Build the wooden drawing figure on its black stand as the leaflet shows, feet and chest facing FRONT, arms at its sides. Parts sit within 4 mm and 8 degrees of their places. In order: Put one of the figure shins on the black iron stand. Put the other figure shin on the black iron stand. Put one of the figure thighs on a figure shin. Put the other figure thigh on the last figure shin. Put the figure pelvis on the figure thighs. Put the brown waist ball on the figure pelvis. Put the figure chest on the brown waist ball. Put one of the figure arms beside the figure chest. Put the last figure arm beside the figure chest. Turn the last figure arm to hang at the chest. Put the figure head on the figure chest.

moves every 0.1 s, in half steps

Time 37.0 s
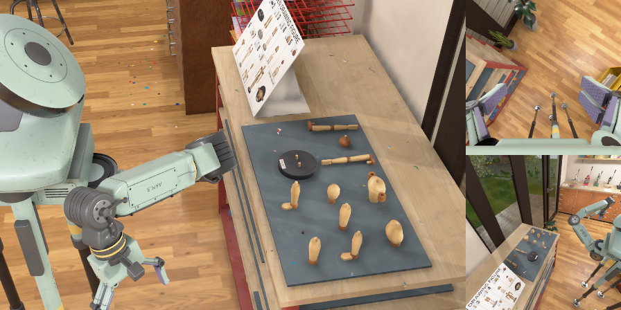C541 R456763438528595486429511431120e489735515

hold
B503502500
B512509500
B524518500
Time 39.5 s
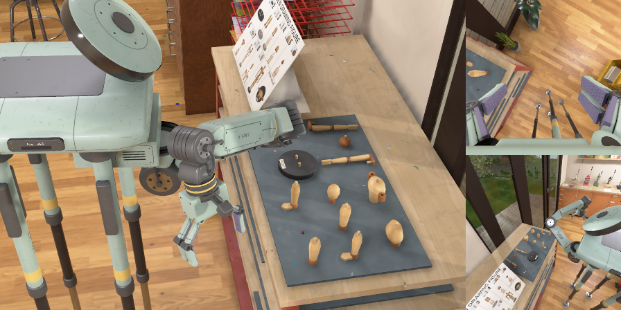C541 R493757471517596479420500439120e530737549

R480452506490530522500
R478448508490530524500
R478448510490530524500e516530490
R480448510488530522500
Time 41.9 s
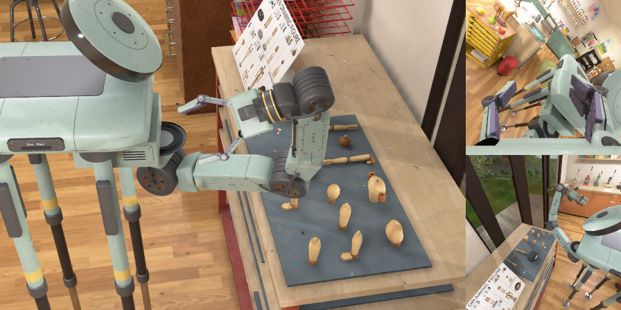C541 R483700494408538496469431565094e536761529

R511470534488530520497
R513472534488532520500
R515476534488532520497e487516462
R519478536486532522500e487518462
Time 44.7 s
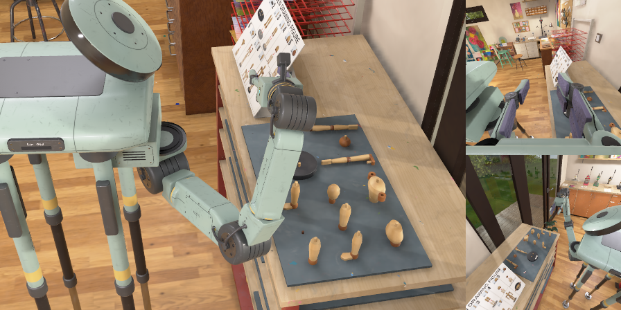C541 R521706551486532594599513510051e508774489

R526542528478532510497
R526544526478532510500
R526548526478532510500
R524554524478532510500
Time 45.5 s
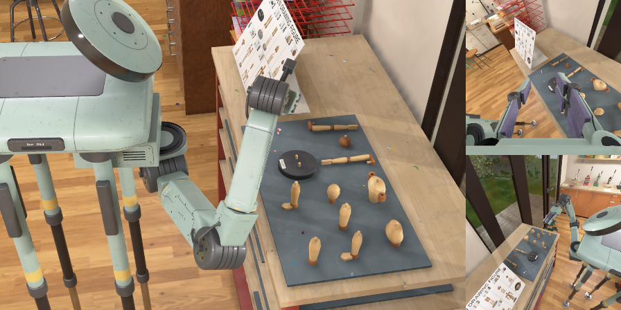C541 R531728560520560577588523459046e494772481

R516562512480532510500
R514562510480530510500
R512556508482526508500
R508540504488518506500
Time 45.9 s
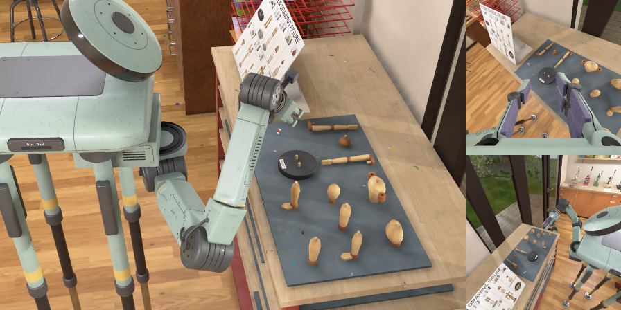C541 R534740563530571564577522440046e487770478

R506526502492512504500
R502512500
hold
R500500500500500500500
hold
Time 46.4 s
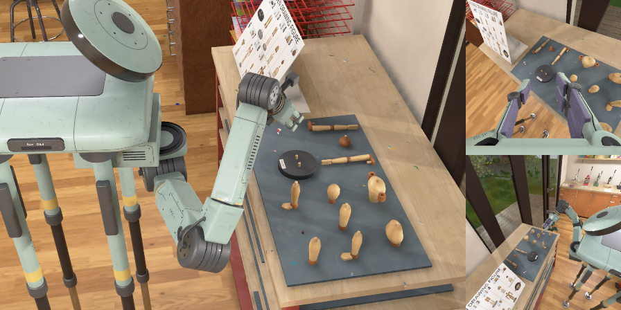C541 R534743563531573561574521436046e486769478

hold
hold
R500508500498502502500
R500520498496506502500
R502538496490512504500
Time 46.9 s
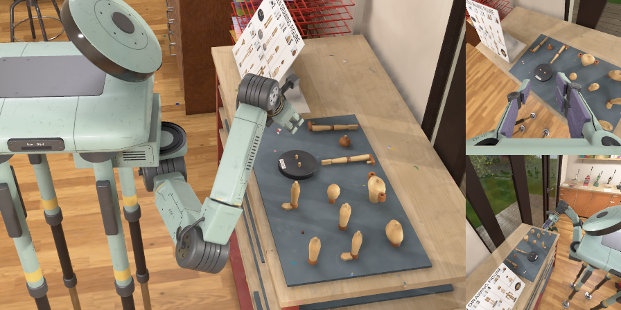C541 R534746563532575558572520434046e485769478

R504556494486518506500
R504570494482524508500
R504580492480526508500
R504582490480526510500
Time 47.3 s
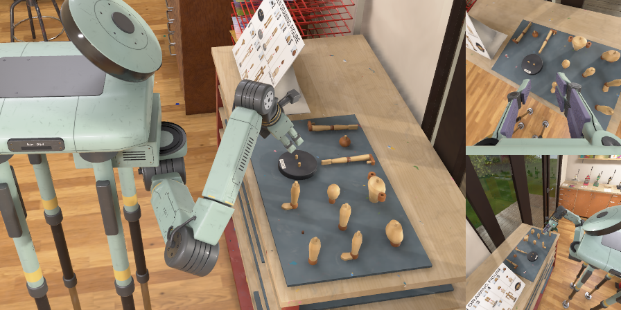C541 R535761561536583542559514420046e479768476

R504586490478526510500
R506586492478526510500
R506586492480526510500
R506584494482524508500
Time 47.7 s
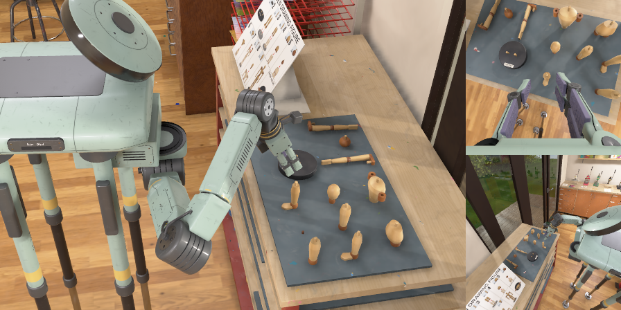C541 R536779559536591522542505409046e475765476

R508572496484520506500
R506552498490514504500
R504532500494506502500
R504516500
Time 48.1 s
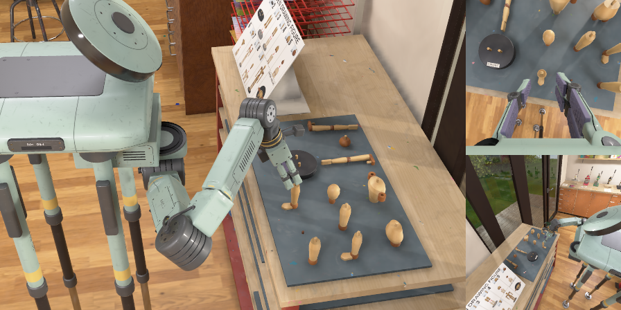C541 R538789559535593512534500406046e475762476

R502504500500500500500
R500500500
hold
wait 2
R502510504
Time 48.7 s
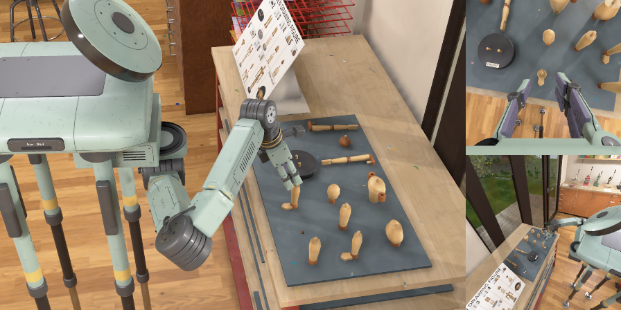C541 R538789559535593513534500406046e475763476

R506524508
R514542510
R520556510
R522560510
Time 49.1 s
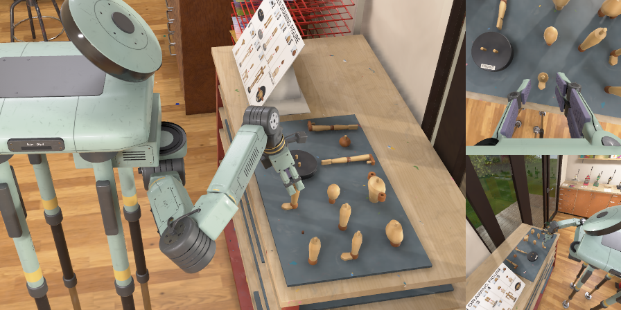C541 R540797561535593513534500406046e478765476

R522556508
R516542504
R510530504
R504514502
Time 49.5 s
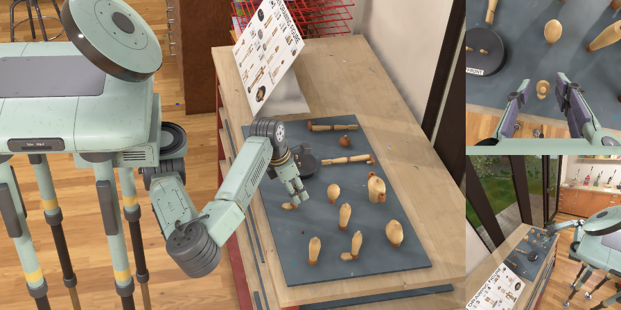C541 R544807562535593513534500406046e481768476

hold
R500500500
R500500500500500500465
hold
hold
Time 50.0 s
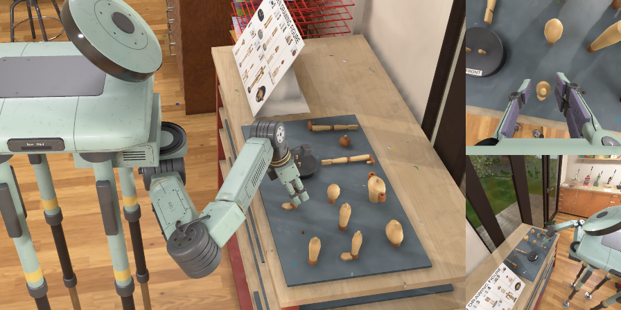C541 R544808562535593513534500406040e481768476

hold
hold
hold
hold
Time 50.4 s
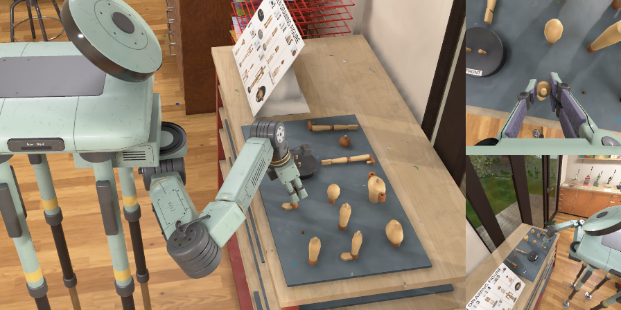C541 R544807562535593513534500406022e481768476

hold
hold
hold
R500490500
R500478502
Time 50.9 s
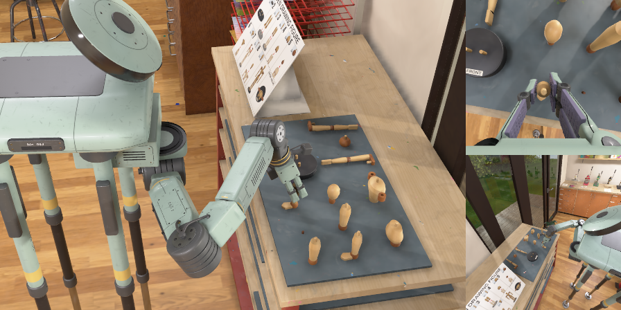C541 R544806562535593513534500406022e481768477

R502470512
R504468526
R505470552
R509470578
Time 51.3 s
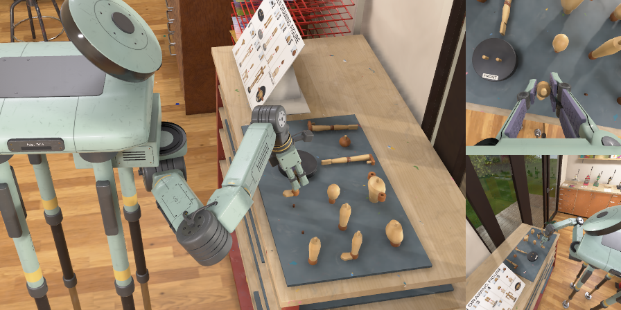C541 R545800570535593513534500406022e486762480

R510476596
R510480600e585448567
R512482604e601476576
R512484602e607502580
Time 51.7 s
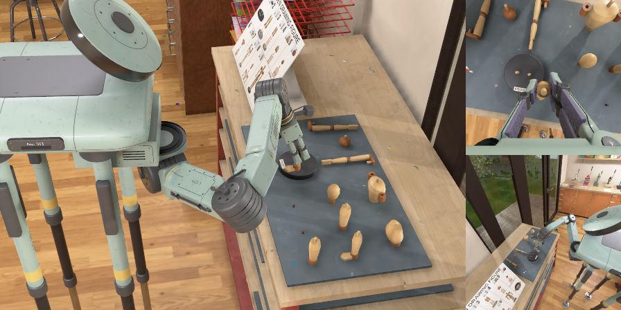C541 R548795591535593512534500406021e505752494

R510490594e597512582
R509494580e567498571
R505504560e543494555
R503512540e533510535
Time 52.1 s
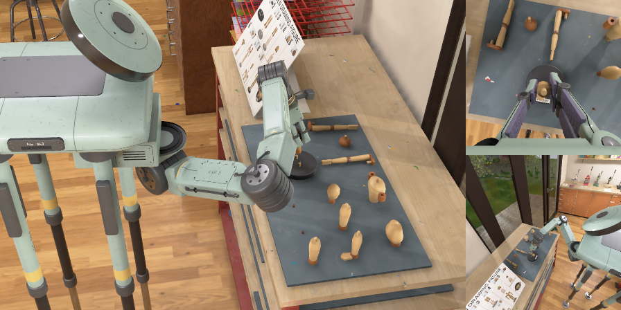C541 R549795607535593512534499406021e521752509

R502520518e526528516
R502522506e520534506
R500514500e510522500
hold
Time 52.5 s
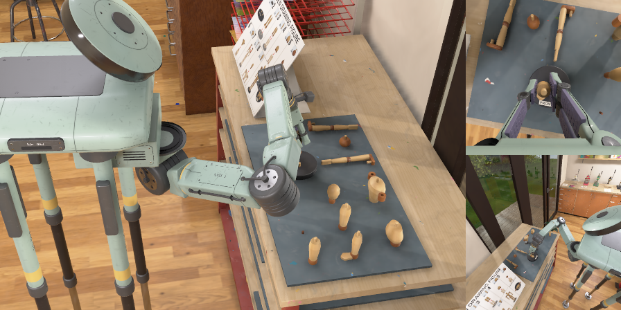C541 R549799608535593513534500406021e525757511

hold
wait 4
R500502498498498500500
R498502498496498502500
R498504500
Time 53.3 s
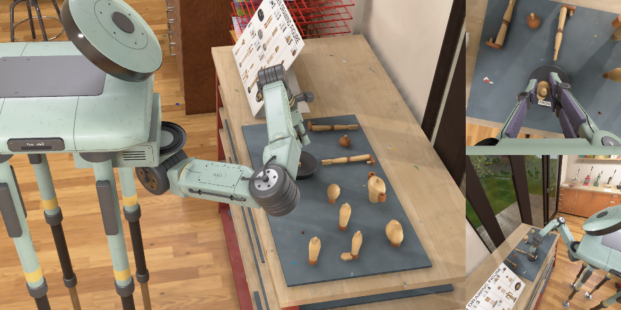C541 R549799608535593512535499406021e525757512

R500506500
R500510500
R500512500
R500512500
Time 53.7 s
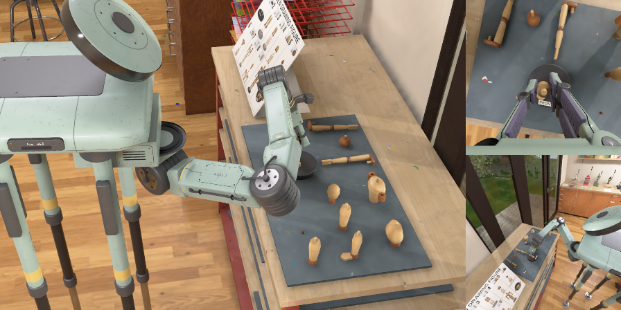C541 R549801608534593511535499406021e525758512

R500512500
R500510500
R500508500
R500506500
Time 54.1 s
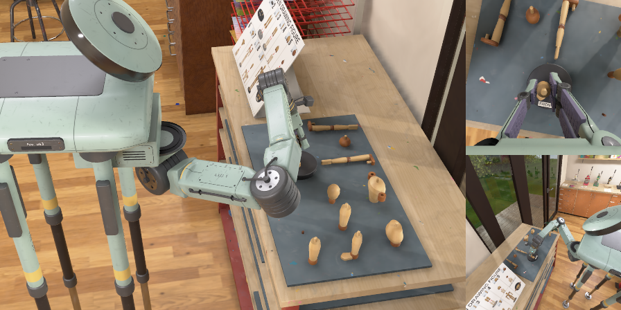C541 R549803608534593511535499406021e526758512

hold
hold
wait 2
R500500500500500500514
hold
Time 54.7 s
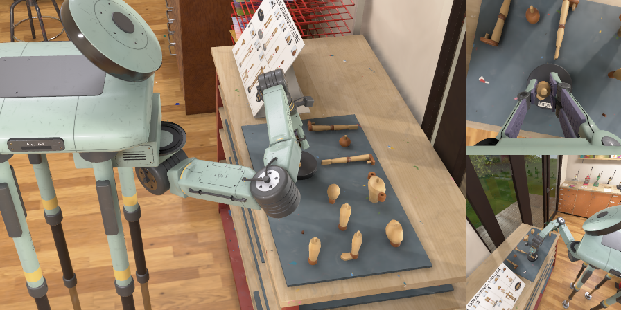C541 R549803608535593511535499406022e526758512

hold
hold
hold
hold
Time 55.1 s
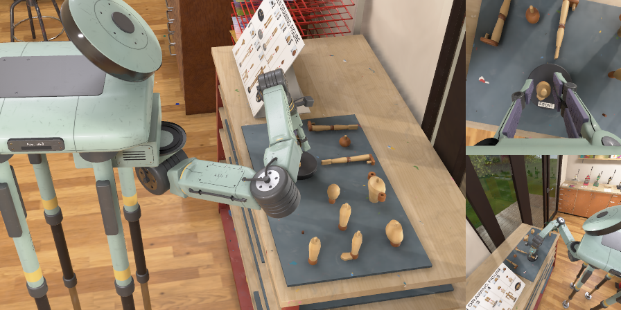C541 R549803608535593511535499406036e526758512

R498494498
R494482498
R486464496500502500500
R480448494500504500500
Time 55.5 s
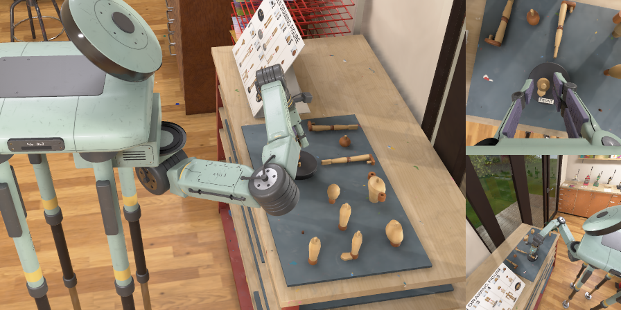C541 R547798608535593511534499406036e525757512

R476438482502508500500
R479436468502518502500
R487444448502526504503
R501458430500534504500
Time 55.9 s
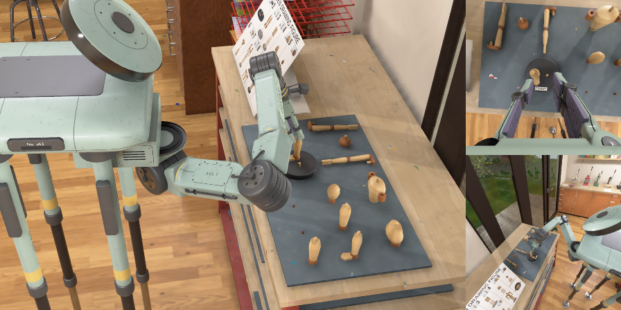C541 R543785599535593508520500402038e519750508

R517474414500538504504e457498453
R529488408500540504500e459508453
R538498407500540502500
R542502405500540502500
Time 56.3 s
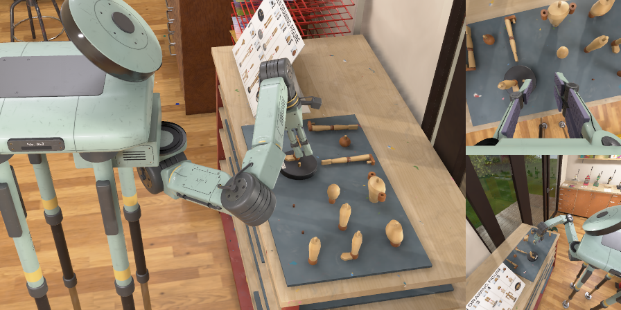C541 R550783580534594498491501400040e510751498

R544504403498540502503
R544506405498540502500
R546508403498540502500
R548510401500540500500e468512473
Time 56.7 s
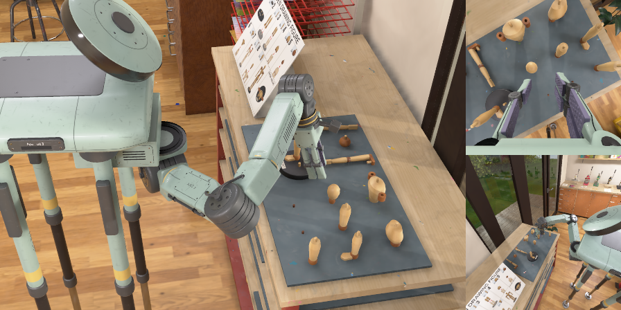C541 R559784560530595489463501407043e501753491

R546512403500540500500e474514478
R548514403500540502500
R550516401500540502503
R550520399500540500500
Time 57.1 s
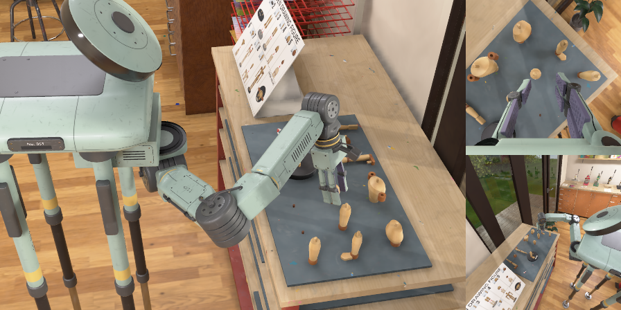C541 R569787539524595482438500421046e496755487

R546528405500536500500
R541534413500530500500
R533532433500522500500
R523528454498514500500
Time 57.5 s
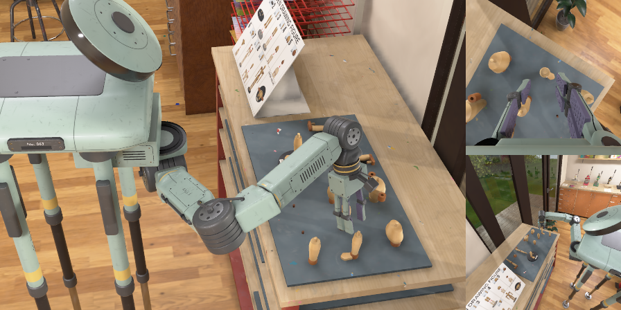C541 R577794522519596478424500436046e494758485

R512518478498506500500
hold
hold
hold
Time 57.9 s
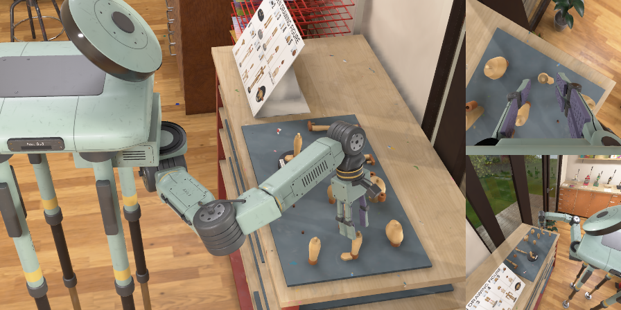C541 R578796520519596477423500437046e494759484

hold
hold
R502512498
R504526494500498500500
R506542490
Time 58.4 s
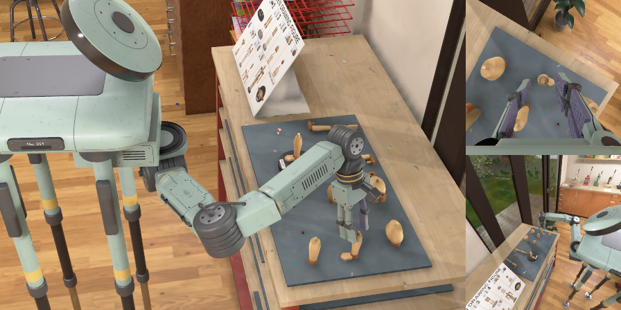C541 R578799520519596477423500436046e494760484

R508550488
R508546490
R508532494e502524494
R504516496
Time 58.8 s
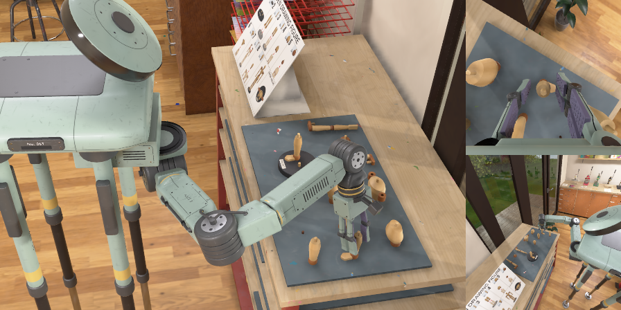C541 R580807518519596477423500436046e494765483

hold
hold
R500498500500500498465
hold
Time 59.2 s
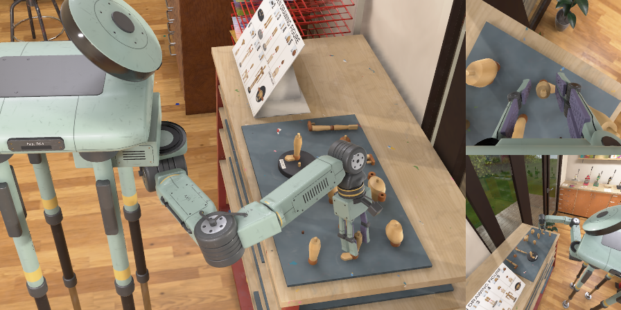C541 R580808518520595477423500436042e494766482

R500500500500500500500
hold
hold
hold
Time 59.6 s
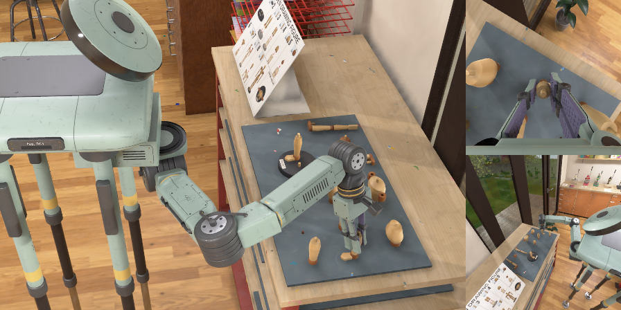C541 R580808518519595477423500436022e494766482

hold
hold
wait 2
R500486500
R498474502
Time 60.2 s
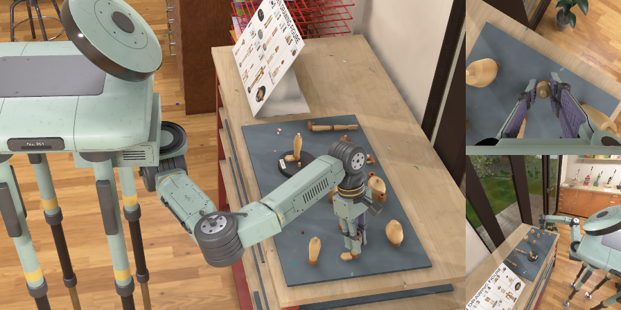C541 R580807518519595477423500436021e494766482

R488462512
R476456528
R457456551
R441462571
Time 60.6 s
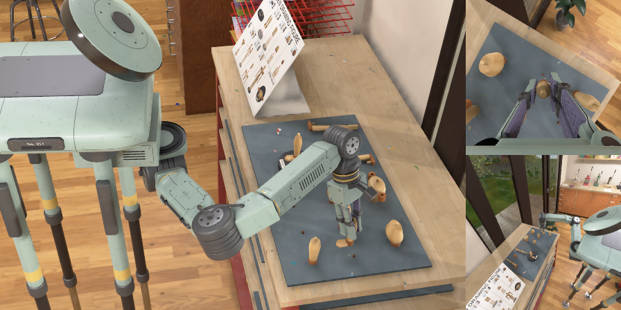C541 R575798523520595477423500436021e493760483

R437468585
R440472595
R448480603
R456486605
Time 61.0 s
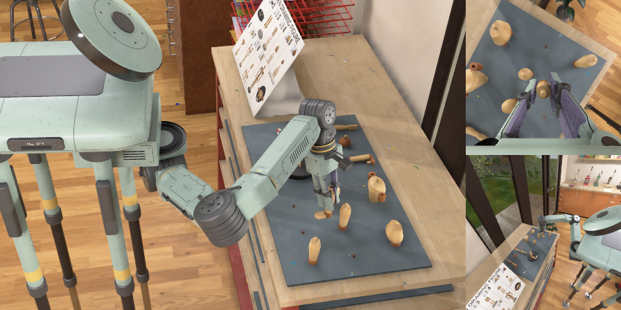C541 R563792543520595477423500436021e496754487

R464490609e553472547
R470494614e559472557
R476496614e559470563
R478498616e559466573
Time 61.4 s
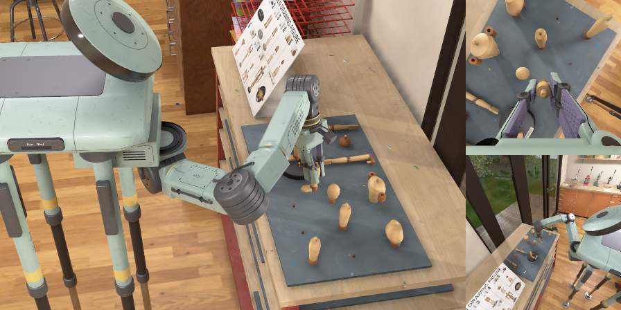C541 R556791566519595477423500436021e507747499

R480500616e559468579
R482504614e557472585
R484508604e549480581
R486514594e545490575
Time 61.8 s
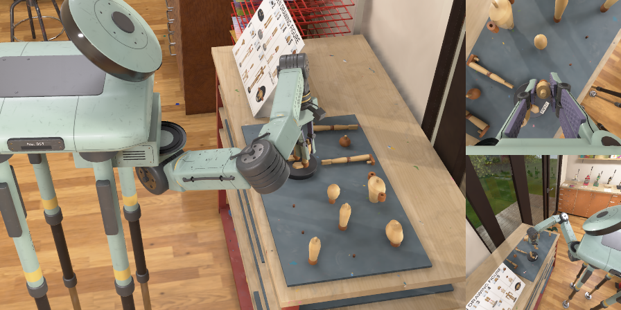C541 R552791589519595476423500436021e519741516

R491522568e543514555
R495528542e541536533
R498530520e528534514
R498526506e512518504
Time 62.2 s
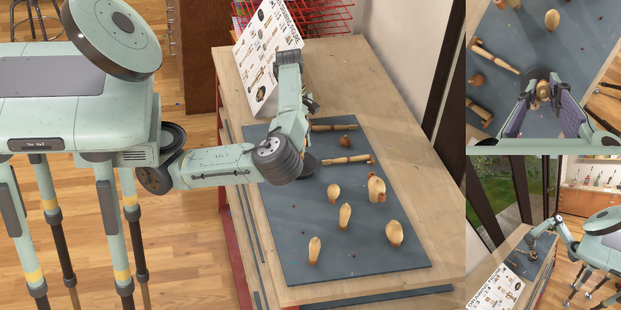C541 R551797600519595477423500436021e527745524

R498516500e504508500
hold
hold
hold
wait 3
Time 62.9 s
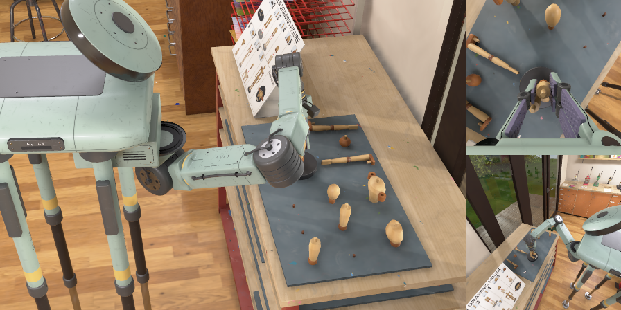C541 R551799600519595477423500436021e527746524

R500502500
R500504500
R500506500
R500506500
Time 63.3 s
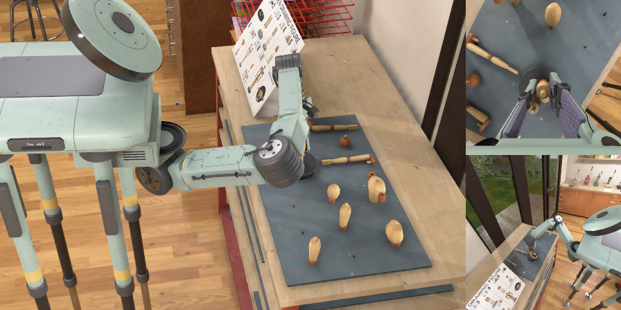C541 R551800600519595477423500436021e528747524

R500508500
R500512500
R500512500
R500512500
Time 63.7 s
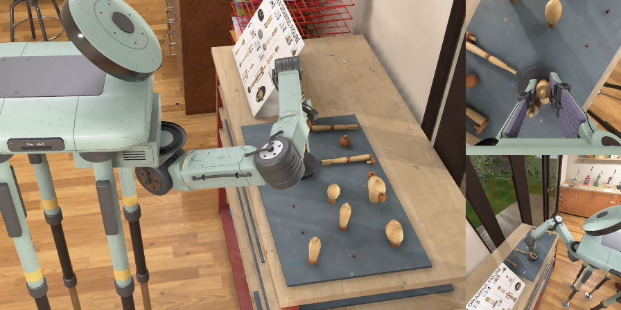C541 R550802600519595477423500436021e528747524

R500510500
R500508500
R500504500
R500502500
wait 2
